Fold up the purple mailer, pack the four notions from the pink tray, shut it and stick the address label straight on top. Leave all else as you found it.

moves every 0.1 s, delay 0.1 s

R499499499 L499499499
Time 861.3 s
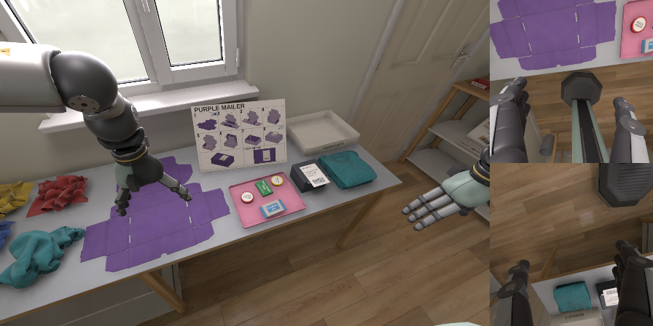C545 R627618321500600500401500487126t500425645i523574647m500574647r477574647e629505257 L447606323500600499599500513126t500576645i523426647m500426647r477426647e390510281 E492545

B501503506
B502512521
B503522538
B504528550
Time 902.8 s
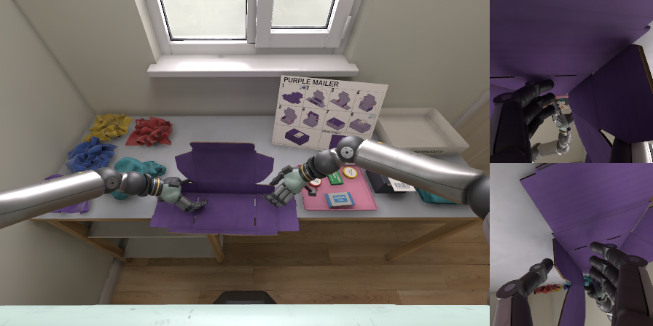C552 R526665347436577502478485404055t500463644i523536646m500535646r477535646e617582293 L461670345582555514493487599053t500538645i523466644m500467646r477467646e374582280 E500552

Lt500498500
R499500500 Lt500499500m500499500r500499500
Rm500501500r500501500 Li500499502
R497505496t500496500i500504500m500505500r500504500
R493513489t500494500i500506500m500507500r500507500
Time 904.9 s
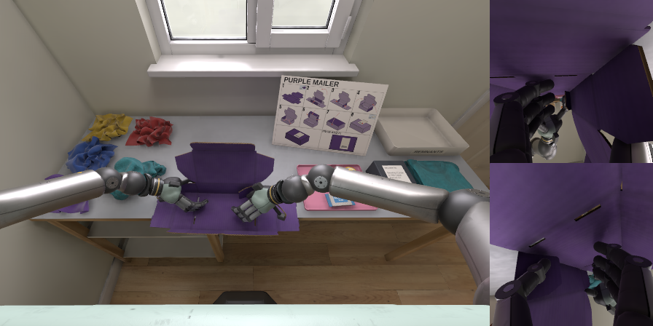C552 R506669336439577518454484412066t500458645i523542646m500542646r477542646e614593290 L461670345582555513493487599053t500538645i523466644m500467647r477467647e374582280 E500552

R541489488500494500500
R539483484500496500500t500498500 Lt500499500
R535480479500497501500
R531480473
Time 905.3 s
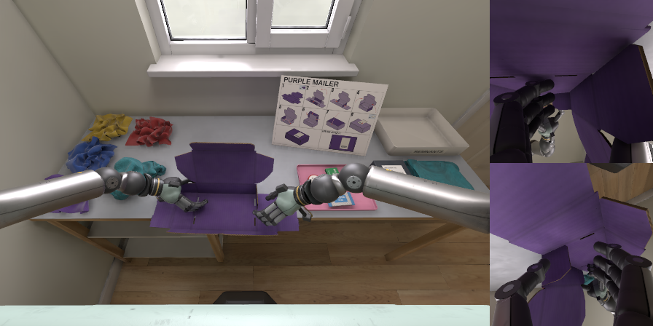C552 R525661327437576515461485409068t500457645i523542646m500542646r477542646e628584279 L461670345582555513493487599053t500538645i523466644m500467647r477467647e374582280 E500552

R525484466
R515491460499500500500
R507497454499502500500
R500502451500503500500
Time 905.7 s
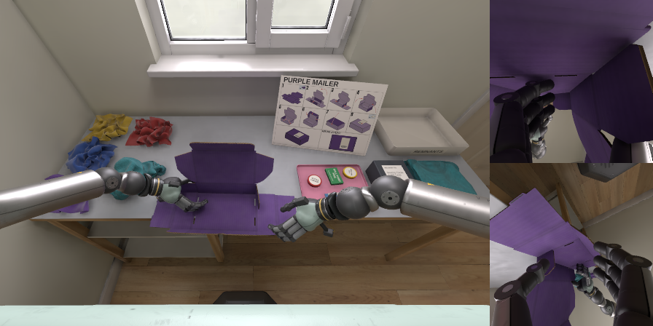C552 R531658309438577515459485410068t500457645i523542646m500542646r477542646e637577266 L461670345582555514493487599053t500538645i523466644m500467647r477467647e373582280 E500552

R496506453500503500500e509495479
R494509457499503500500
R489513472500503500500
R482519487500502500500
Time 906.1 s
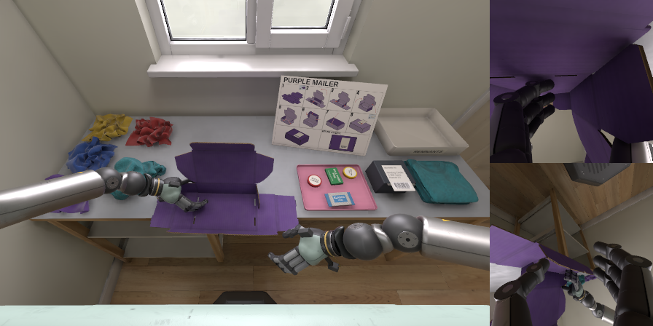C552 R528662294438577518455485412068t500457645i523542646m500542646r477542646e639578259 L461670345582555514493486599054t500538645i523466644m500467647r477467647e374582281 E500552

R479521500500501500500
R481520510501499500500
R487513518503495499500
R493505524505491498500
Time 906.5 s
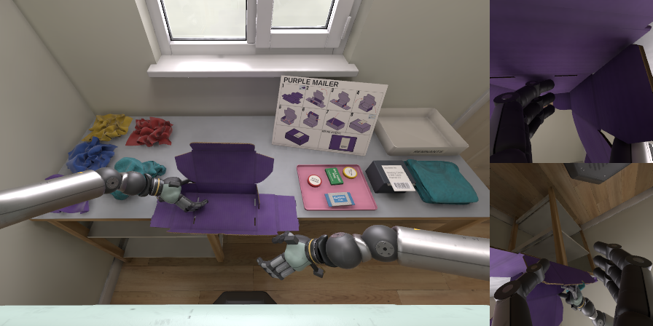C552 R521670297438576518457487410068t500457645i523542646m500542646r477542646e634587265 L461670345582555514493487599054t500538645i523466644m500467647r477467647e374582280 E500552

R495500527505488498500
R493498528504486499500
R488497525503486499500
R484497521501486500500
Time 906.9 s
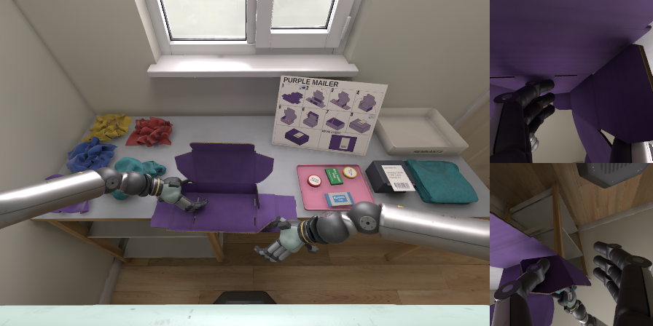C552 R518669308437577511475493403067t500457645i523542646m500542646r477542646e629588274 L461670345582555514493487599054t500538645i523466644m500467647r477467647e374582280 E500552

R479498515500487500500
R475500508500489499500t500498500
R473502501500492499500
R475503494e483508515
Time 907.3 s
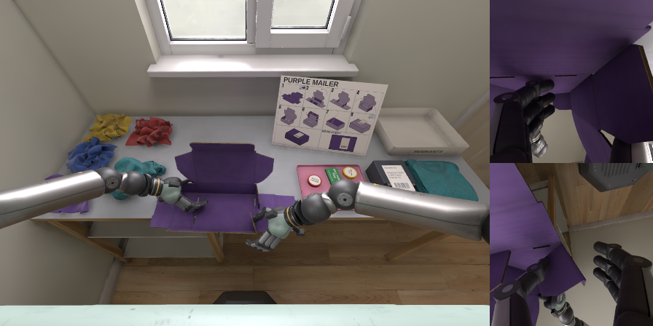C552 R508669312436577500492493401068t500456645i523542646m500542646r477542646e620591284 L461670345582555513493487599054t500538645i523466644m500467647r477467647e374582280 E500552

R478503489500499500500
R482504485
R489503487
R495501494
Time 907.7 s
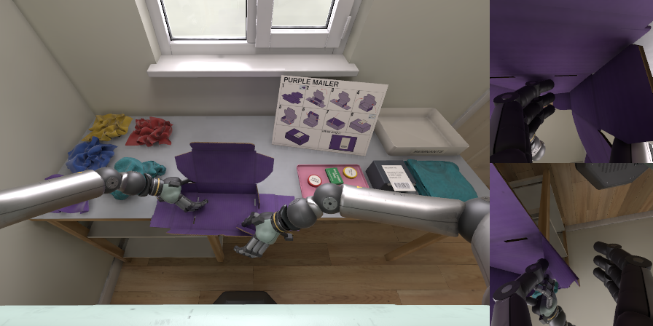C552 R500670306436577500492493401070t500455645i523542646m500542646r477542646e616594287 L461670345582555513493487599054t500538645i523466644m500467647r477467647e374582280 E500552

hold
Rt500501499
hold
Rt500502500
hold
R501501500
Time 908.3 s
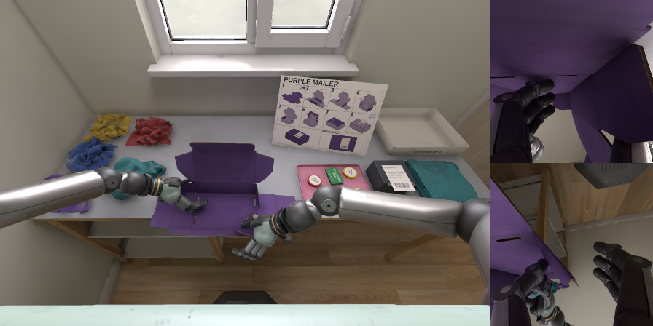C552 R500670306436577500492493401069t500455645i523542646m500542646r477542646e615595287 L461670345582555513493487599054t500538645i523466644m500467647r477467647e374582280 E500552

Rt500502500
Rt500502500
Rt500502500
hold
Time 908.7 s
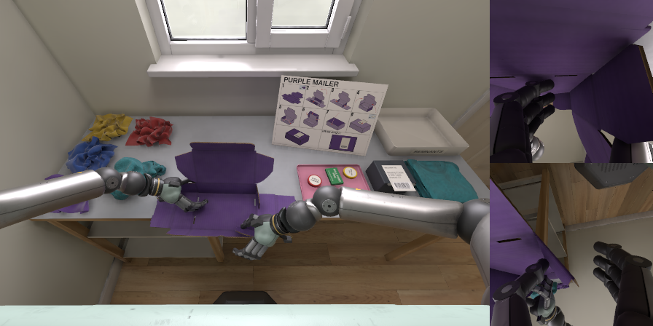C552 R500671306436577500492493400069t500456645i523542646m500542646r477542646e616595286 L461670345582555513493487599054t500538645i523466644m500467647r477467647e374582280 E500552

R502500501t500501500i500498500m500498500r500498500
R511500506501503500500i500495500m500495500r500495500
R520500511501506500500
R522500512501508500500t500500501i500495500m500495500r500495500
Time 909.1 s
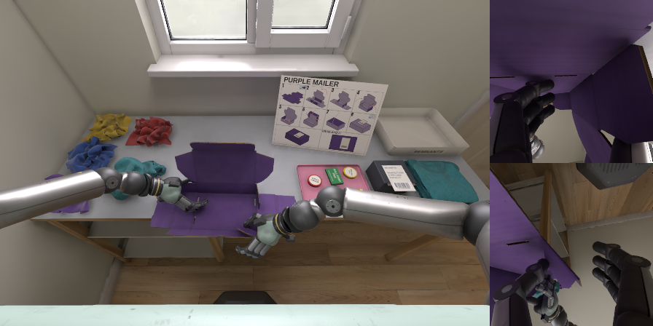C552 R506671309436577505486495401065t500456645i523538646m500538646r477538646e619593284 L461670345582555514493487599054t500538645i523466644m500467647r477467647e374582280 E500552

R520500513501511500500t500500501i500495500m500495500r500495500
R517500513501514500500t500501500i500499500m500500501r500500501
R514500512500514500500t500511499i500496500m500496500r500496500
R510500510499512500500t500524495i500490498m500490498r500489498
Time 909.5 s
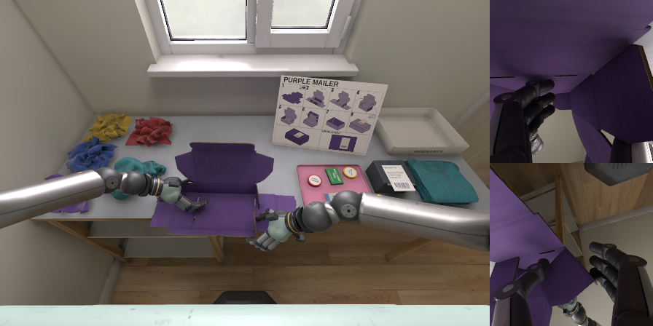C552 R513671314438577516470495405061t500458645i523535647m500536647r477537647e625591278 L461670345582555514493487599054t500538645i523466644m500467647r477467647e374582280 E500552

R509499505499509502500t500535490i500483497m500483497r500481496
R518496493500508505500i500486497m500486497
R529494483500507507500t500491503i500506502m500505502r500502501
R534493477501505508500r500509502
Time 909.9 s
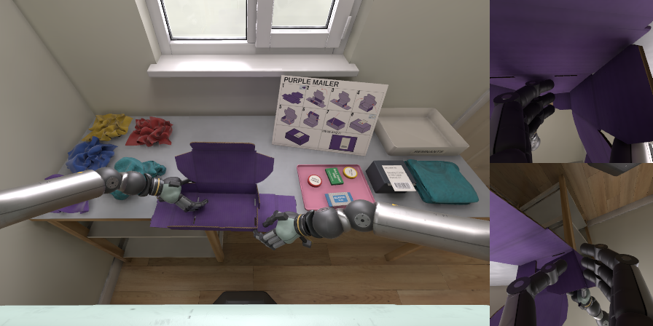C552 R523669311435572524458492410026t500481641i523525645m500525645r477526645e632588268 L461670345582555514493487599054t500538645i523466644m500467647r477467647e374582280 E500552

R533495477504504508500i500511502m500511502r500511502
R528501479509502505500r500505500
R522507482514499500500r500501500
R515514488520496495500
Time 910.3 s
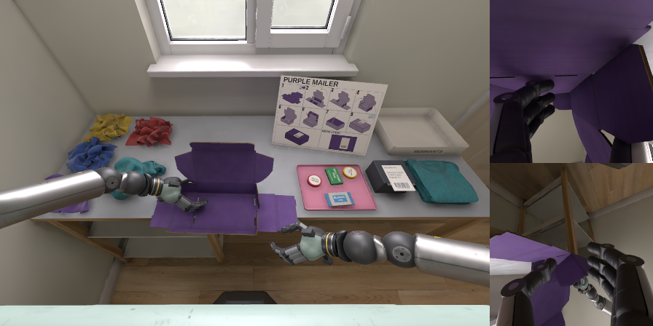C552 R534669303432565533457501410049t500467645i523533646m500533646r477533646e640580253 L461670345582555514493486599054t500538645i523466644m500467647r477467647e373582280 E500552

R511519491524493491500
R510522494527492488500
R509523496529492488500e493519495
R508523497529492488500
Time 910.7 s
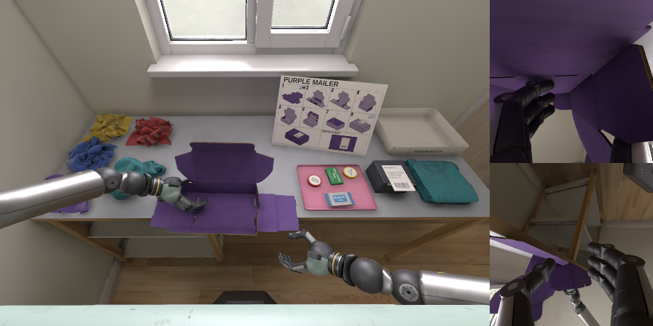C552 R539679300437557553473548416050t500466645i523533646m500533646r477533647e639586249 L461670345582555514493486599054t500538645i523466644m500467647r477467647e374582280 E500552

R509522500529492487500
R509521501529492487500
R510520503529492487500
R510518505529492488500
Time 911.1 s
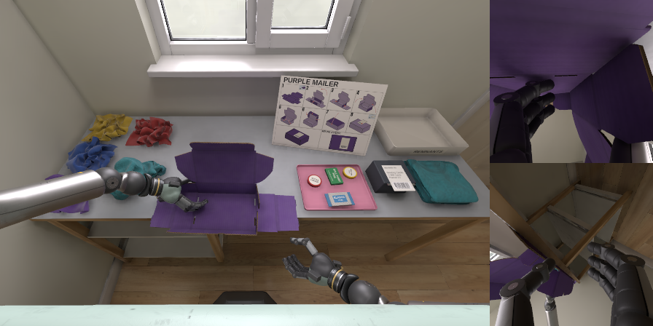C552 R543687301439545566492579439050t500466645i523533646m500533646r477533647e633596247 L461670345582555514493486599054t500538645i523466644m500467647r477467647e374582280 E500552

R510517506529492488500
R509516507529492488500
R508513507526493489500
R505507504514497493500
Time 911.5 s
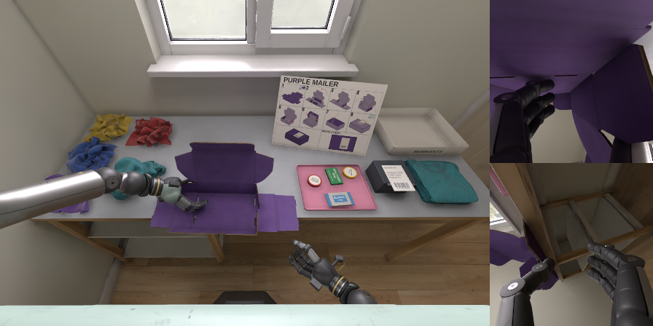C552 R548694304437525574515597480050t500466645i523533646m500533646r477533647e625608245 L461670345582555514493487599054t500538645i523466644m500467647r477467647e374582280 E500552

R501502502504500497500
hold
hold
Rt500486500i500488500m500513500r500488500
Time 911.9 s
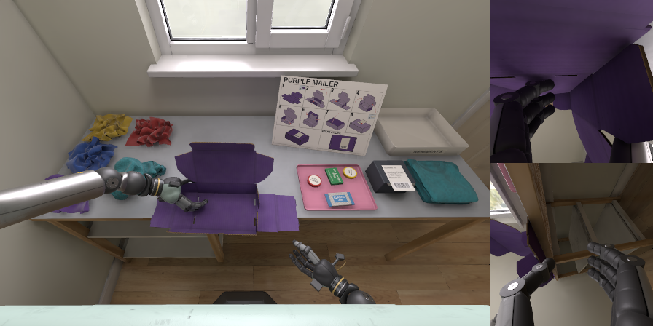C552 R548694304437524574516597482050t500466645i523533646m500533646r477533647e624609245 L461670345582555514493486599054t500538645i523466644m500467647r477467647e374582280 E500552

Rt500481500i500490502m500520500r500490502
Rt500483500i500490502m500520500r500490502
Ri500489500m500515499r500489500
Ri500487499m500508500r500487499
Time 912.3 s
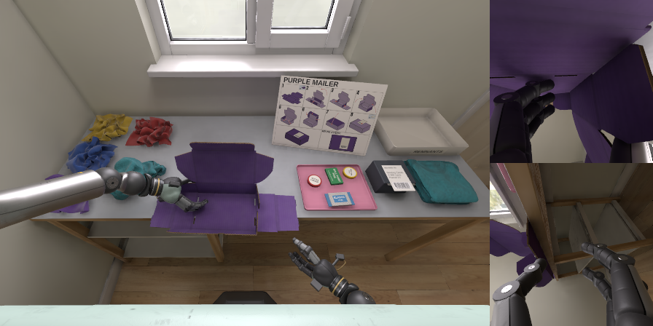C552 R548694304437524574516597482086t500449645i523522648m500553647r477522648e624609245 L461670345582555514493486599054t500538645i523466644m500467647r477467647e374582280 E500552

hold
Ri500494499r500494499
hold
hold
R497502509
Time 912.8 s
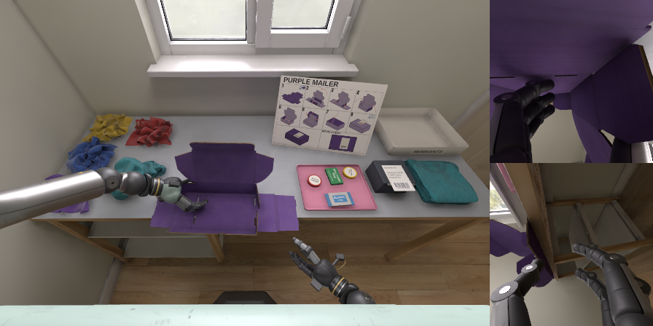C552 R548694304437524574516597482092t500448645i523512647m500557647r477512647e624609245 L461670345582555514493486599054t500538645i523466644m500467647r477467647e374582280 E500552

R494503518
R492502521
R493500519
R494493514
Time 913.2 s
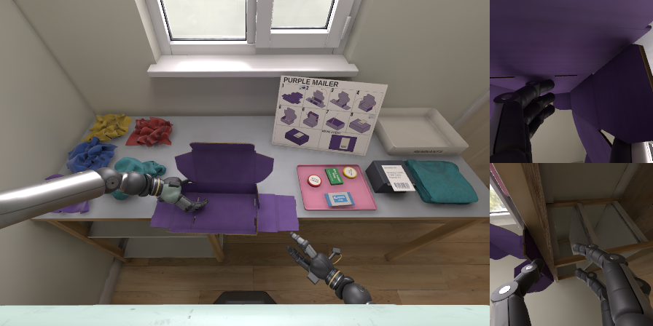C552 R546695311437524574516597482092t500448645i523512647m500557647r477512647e622610248 L461670345582555514493487599054t500538645i523466644m500467647r477467647e374582280 E500552

R495484509
R495477503498499501500e513484508
R493473501496498503500t500499499
R490472500494497504500t500498499
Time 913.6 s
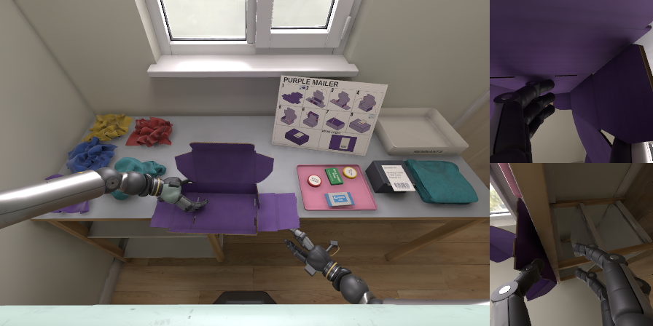C552 R544687314436525573515597480092t500448645i523512647m500557647r477512647e627604251 L461670345582555514493486599054t500538645i523466644m500467647r477467647e374582280 E500552

R487473499491496506500t500496499
R484475498489496508500t500493499
R481478497487495508500t500491499
R478481497486495508500t500490500
